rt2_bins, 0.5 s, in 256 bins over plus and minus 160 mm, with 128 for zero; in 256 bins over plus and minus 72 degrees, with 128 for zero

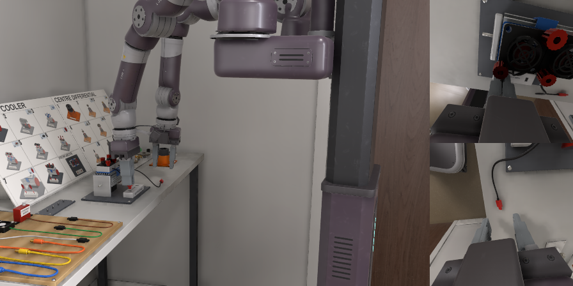R 466 -197 821, 9 -2 -100, 94 34 8, 44. L 470 -1 814, -5 -1 -100, 20 -98 0, 6. Base. Camera -232 1018 1159, 38 -90 -19, -92 -39 1

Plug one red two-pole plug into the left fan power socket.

0 128 128 128 128 128 128 137 128 128 126 128 128 128 255 128 128 128
